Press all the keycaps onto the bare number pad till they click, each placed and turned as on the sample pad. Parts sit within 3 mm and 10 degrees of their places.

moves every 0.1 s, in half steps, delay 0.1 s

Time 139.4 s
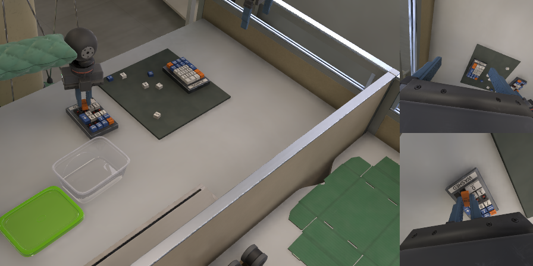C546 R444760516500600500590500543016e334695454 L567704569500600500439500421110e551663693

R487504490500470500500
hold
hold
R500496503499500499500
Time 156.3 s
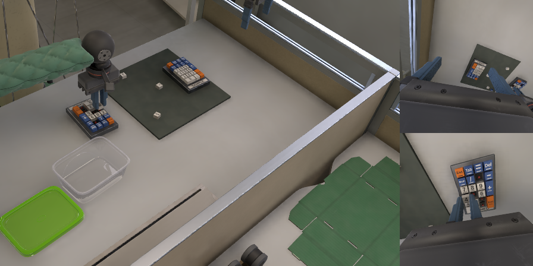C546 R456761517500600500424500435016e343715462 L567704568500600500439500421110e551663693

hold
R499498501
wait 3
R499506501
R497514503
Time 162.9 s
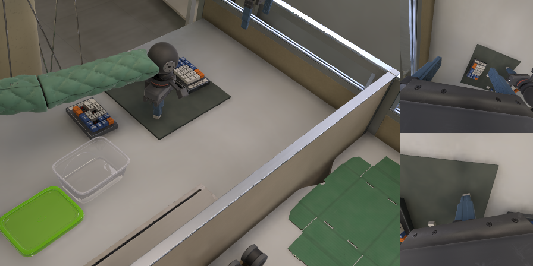C546 R500767521500600500455500411000e384718471 L567704569500600500439500421110e551663694

R497480500
hold
hold
hold
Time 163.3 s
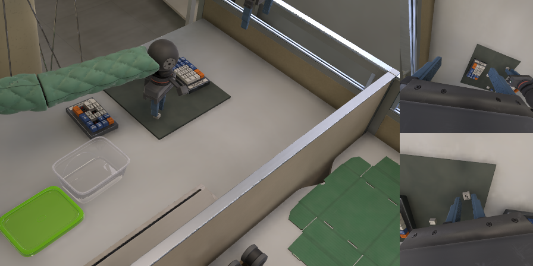C546 R500765521500600500455500411024e384717470 L567704569500600500439500421110e551663694

hold
R499510499
R499520499500500500497
R499516499
hold
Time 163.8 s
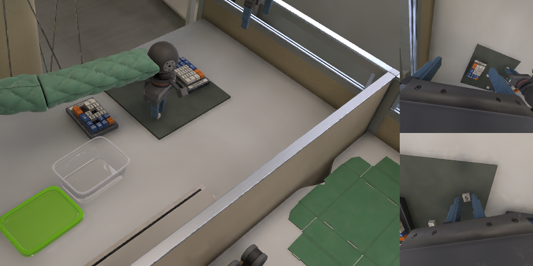C546 R500768521500600500455500411024e384718471 L567704569500600500439500421110e551663694

hold
hold
hold
R497498500500498500497
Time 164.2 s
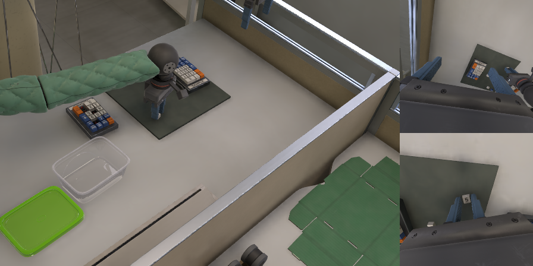C546 R500768521500600500455500411021e384718471 L567704569500600500439500421110e551663694

R497498500500498500497
R497496500500500500497
R497496500500500500497
R497498500500500500497
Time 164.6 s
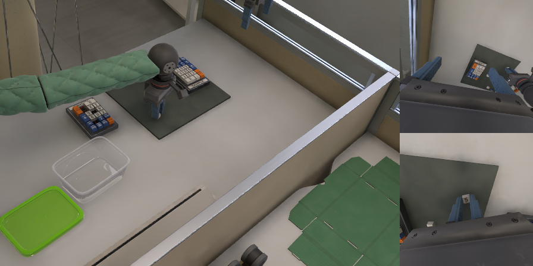C546 R500768521500600500455500410016e384718471 L567704569500600500439500421110e551663694

hold
R497498500500500500497
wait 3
R497484500
R487468499500502500500
R449456492500512500500
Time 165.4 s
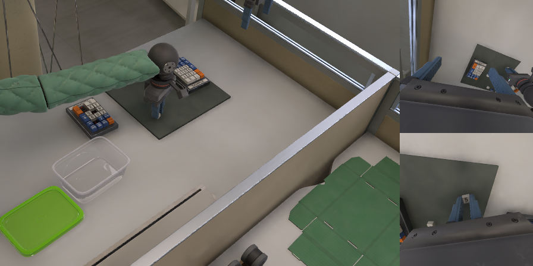C546 R500766521500600500455500410016e384717470 L567704569500600500439500421110e551663694

R406456487500522500500
R378472482501528499500
R371490481500530500500
R370498479500532500500
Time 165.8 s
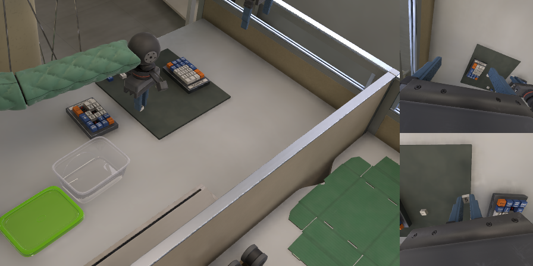C546 R480760518500600500441500419016e363715464 L567704569500600500439500421110e551663694

R372500482500532500500
R394504486501526501500
R423504490501518501500
R460502495
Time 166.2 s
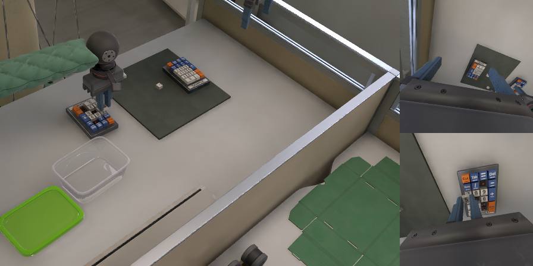C546 R456760515501600500426501433016e340713461 L567704569500600500439500421110e551663694

hold
hold
hold
R499506501499502501500
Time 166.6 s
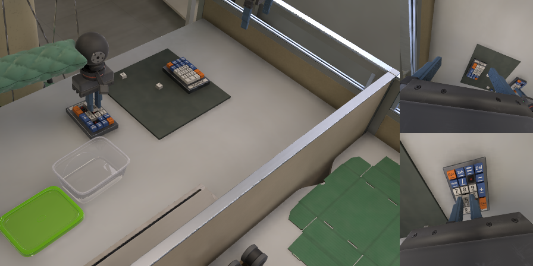C546 R453760514500600500425500434016e338713461 L567704568500600500439500421110e551663693

R497514500
R499514501
R499508501
hold
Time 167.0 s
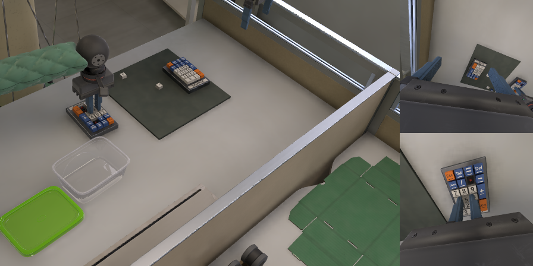C546 R453763514500600500424500435016e338714462 L567704568500600500439500421110e551663693

hold
R499500501500500500505
hold
hold
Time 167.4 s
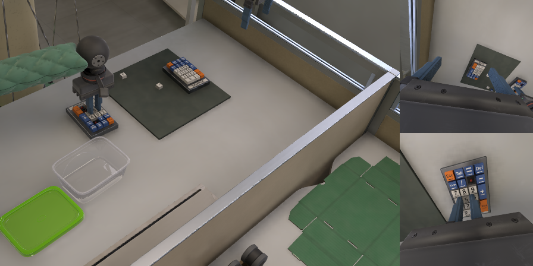C546 R453763514500600500424500435021e338714462 L567704569500600500439500421110e551663693

hold
R500498500
R500494500
R499490501
R499490501
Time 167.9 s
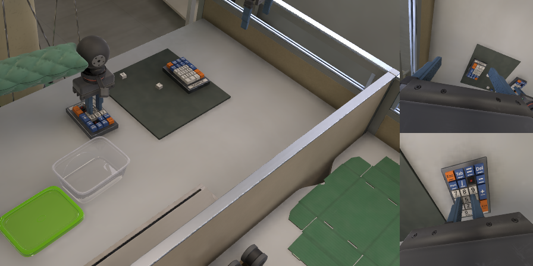C546 R453763514499600500424500435021e338714461 L567704568500600500439500421110e551663693

hold
hold
R499498501501500499486
hold
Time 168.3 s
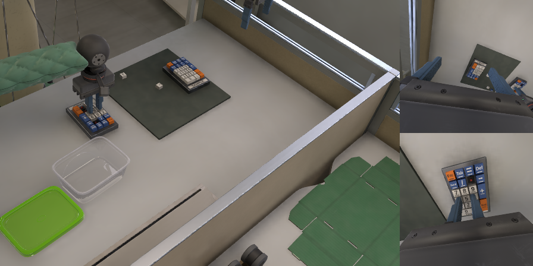C546 R453762514500600500424500435021e339714461 L567704569500600500439500421110e551663693

hold
hold
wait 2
R497500500
R497506500
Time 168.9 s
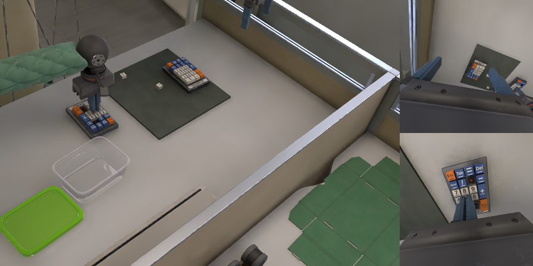C546 R453762514500600501424500435003e338714461 L567704569500600500439500421110e551663693

R499512501
R499514501
R497516503
hold
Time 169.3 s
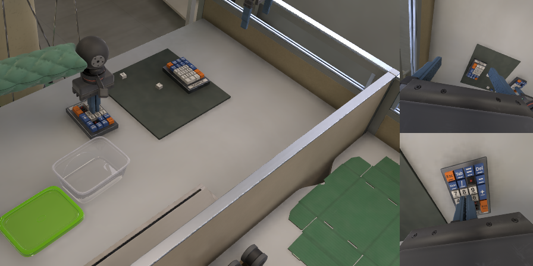C546 R453763514500600500424500435003e338714462 L567704569500600500439500421110e551663693

hold
hold
hold
R499494504
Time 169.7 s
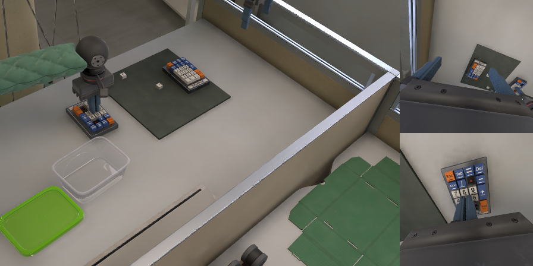C546 R453763514500600500424500435003e338714462 L567704569500600500439500421110e551663693

R506476508500500500521
R536474535500496500500
R567484565500492500500e605524515
R589494584500490500500e630532526
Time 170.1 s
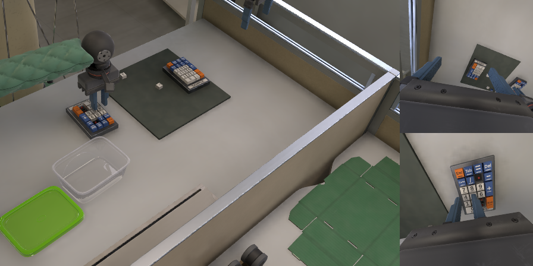C546 R458760519500600501425500433024e343715462 L567704568500600500439500421110e551663693

R597496589500490500500e638534536
R600498592500490500500
R596500591499490499500
R595506589499490499500
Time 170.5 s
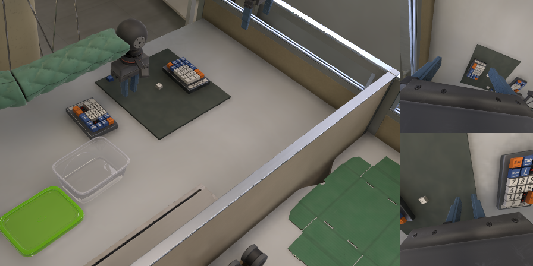C546 R482761540499600500431500428024e377723472 L567704569500600500439500421110e551663693

R590516585500490500500
R573518568501492499500
R553514549500494497500
R527506524
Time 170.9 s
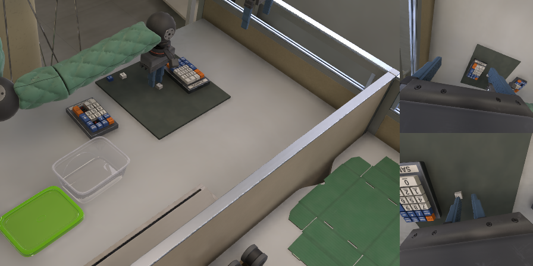C546 R498765555499600500436499423024e397726482 L567704569500600500439500421110e551663693

hold
hold
hold
hold
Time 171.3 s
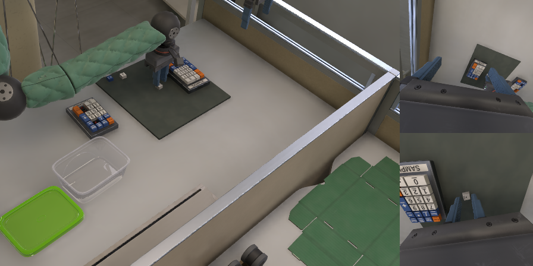C546 R499765556500600500436500423024e398727483 L567704569500600500439500421110e551663693

R499498501
R497506500
R497520500
R497522500500498500495
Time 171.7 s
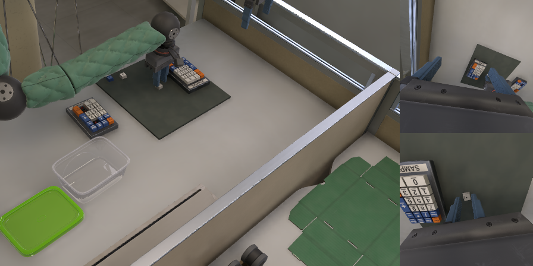C546 R499767556500600500436500423024e398727483 L567704569500600500439500421110e551663693

R497510500
hold
R497496500501500499495
hold
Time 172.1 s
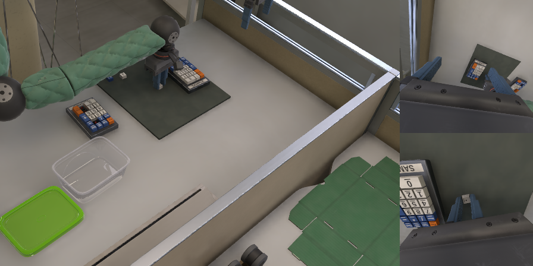C546 R499769556500600500437500423016e398728483 L567704569500600500439500421110e551663693

R497498500500500500495
hold
hold
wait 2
R497484500
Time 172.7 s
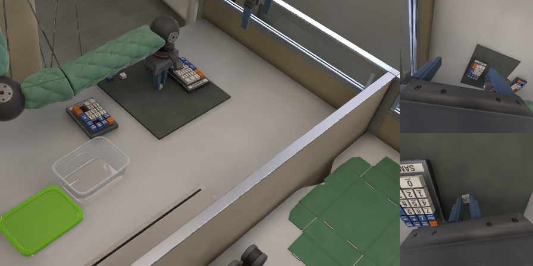C546 R499768556500600500437500423016e397728483 L567704569500600500439500421110e551663693

R489468495500494500500
R454456470500468500500
R414458442500440500500
R384470424500422500500
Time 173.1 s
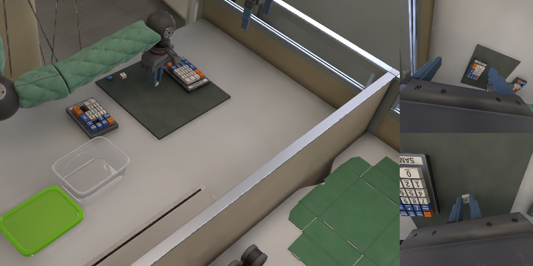C546 R490761550500600500456500410016e389721475 L567704569500600500439500421110e551663693

R377488420501418501500
R376496418501414501500
R379498421501414501500
R376498418499412501500
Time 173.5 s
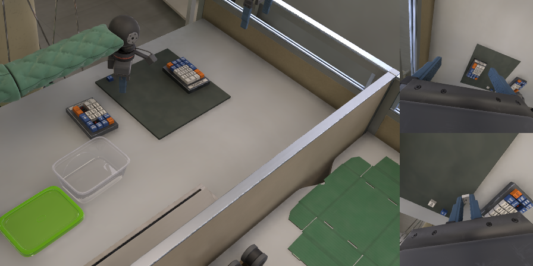C546 R468760535501600500510500400016e369713464 L567704569500600500439500421110e551663694

R384500424499420501500
R404502438501434501500
R431504456501452501500
R463504478500474500500
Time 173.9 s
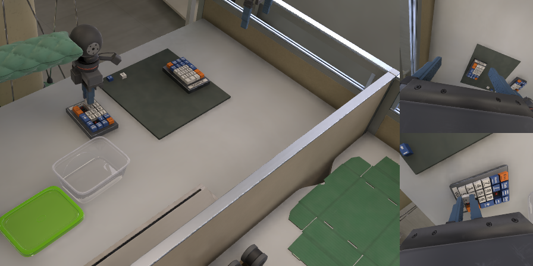C546 R445760520500600500560500420016e340700456 L567704569500600500439500421110e551663694

R489500495500492500500
R499498501
hold
R499498501
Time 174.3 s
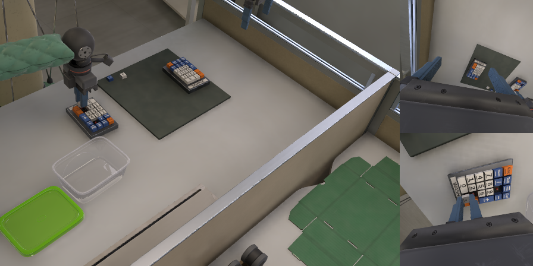C546 R443761518500600500565500424016e333698455 L567704568500600500439500421110e551663693

R499506501
R499514501
R499516501
R499516501
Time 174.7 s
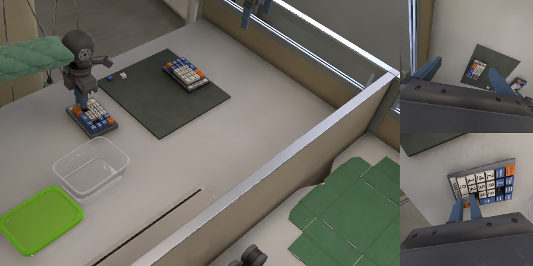C546 R442764518500600500565500424016e333699456 L567704568500600500439500421110e551663693

R499518501
R499518501
R499510501e511500500
R499500501e510498498
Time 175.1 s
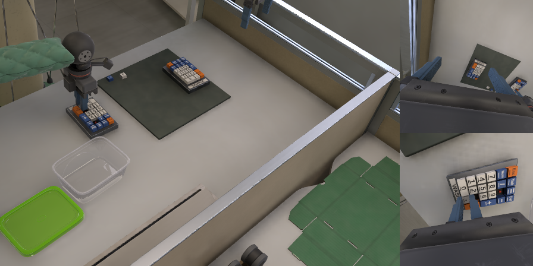C546 R443765518500600500565500424016e334699456 L566704569500600500439500421110e551663693

R499496501
hold
hold
hold
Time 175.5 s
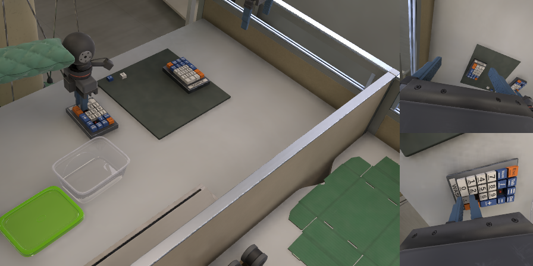C546 R443765518500600500565500424016e334699456 L567704568500600500439500421110e551663693

R499496501500500500510
R499496501500500500506
hold
hold
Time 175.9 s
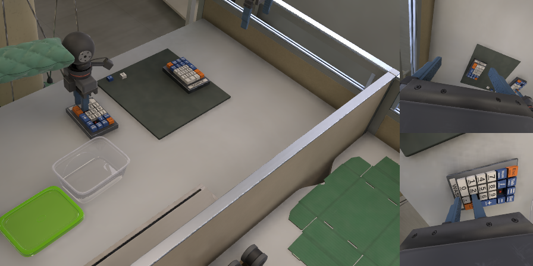C546 R443765518500600500565500424022e334699456 L567704569500600500439500421110e551663693

R499496501
R499486501
R503476508500500500503
R520480536
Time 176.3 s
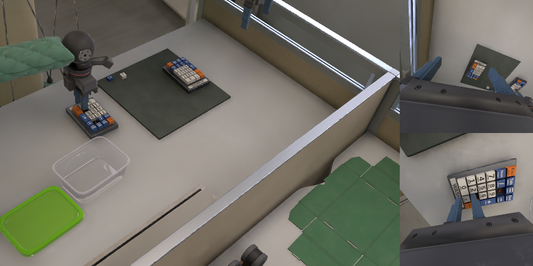C546 R443762519500600500565500424022e334698455 L567704568500600500439500421110e551663693

R538490570
R551498591499502501500
R554498597
R554498600500502500500e615538528
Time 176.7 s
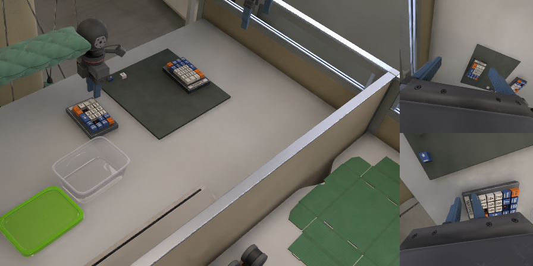C546 R452761533500600500565500424025e348703457 L567704569500600500439500421110e551663693

R551498600
R551504600
R551512594500502500500
R542514577
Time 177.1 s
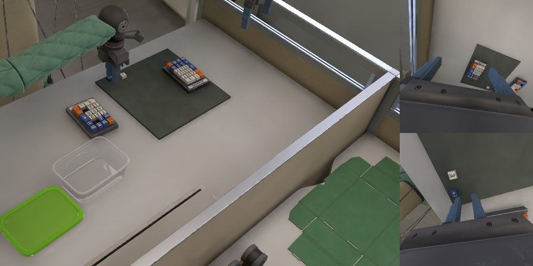C546 R464763557499600500564500423025e378714467 L567704569500600500439500421110e551663693

R528512555
R513506529
hold
hold
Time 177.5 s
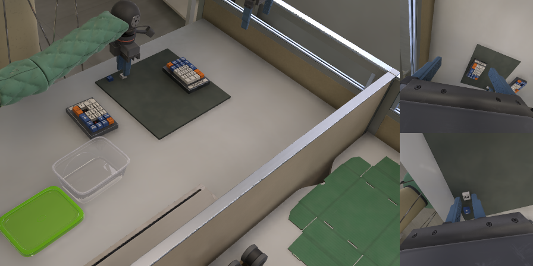C546 R469765564499600500563500423025e385717471 L567704569500600500439500421110e551663693

R497498500
R499500501
R499510499
R499520499
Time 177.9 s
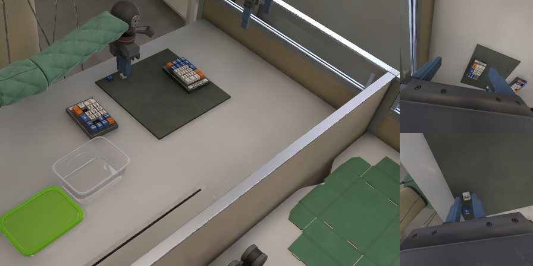C546 R469766564499600500564500423025e385718471 L567704569500600500439500421110e551663694

R497516500
hold
hold
R497498500500498500497
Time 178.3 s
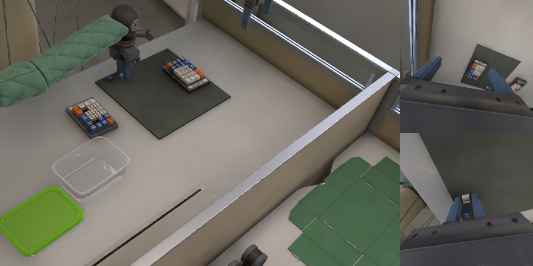C546 R469768564499600500564500423025e384719472 L567704569500600500439500421110e551663693

R497496500
hold
R497496500500500497497
hold
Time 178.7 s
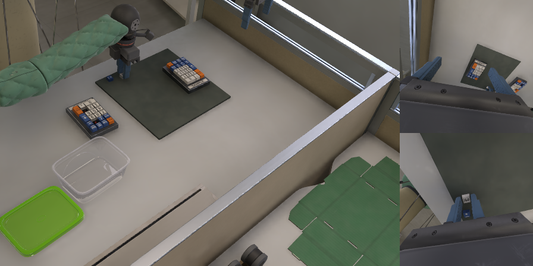C546 R469768564500600500564500423019e385719472 L567704569500600500439500421110e551663693

R497498500500500500497
hold
R499498499500500500497
hold
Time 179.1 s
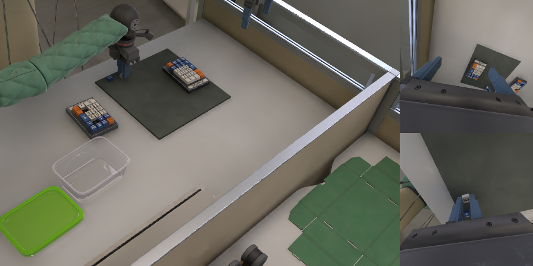C546 R469768564500600500564500423016e384719472 L567704569500600500439500421110e551663693

hold
hold
R497498500500500500497
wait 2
R497484500
R493468493
R480458461
